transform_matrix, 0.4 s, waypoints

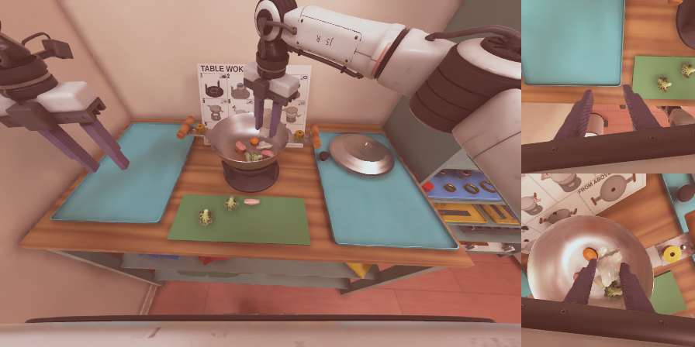R 589 -16 179, 11 5 -99, -62 -78 -10, 41. L 413 342 212, 0 0 -100, 13 -99 0, 54. Base. Head 0 50. Camera 147 0 496, 64 0 -77, 0 -100 0
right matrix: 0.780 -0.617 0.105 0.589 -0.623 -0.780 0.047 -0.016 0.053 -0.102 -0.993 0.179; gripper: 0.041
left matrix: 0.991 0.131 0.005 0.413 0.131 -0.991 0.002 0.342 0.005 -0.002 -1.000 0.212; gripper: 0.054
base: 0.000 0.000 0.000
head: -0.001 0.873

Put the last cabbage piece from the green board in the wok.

right matrix: 0.790 -0.599 0.126 0.603 -0.609 -0.790 0.062 -0.016 0.063 -0.126 -0.990 0.130; gripper: 0.032
left matrix: 0.991 0.131 0.004 0.412 0.131 -0.991 0.001 0.341 0.005 -0.001 -1.000 0.212
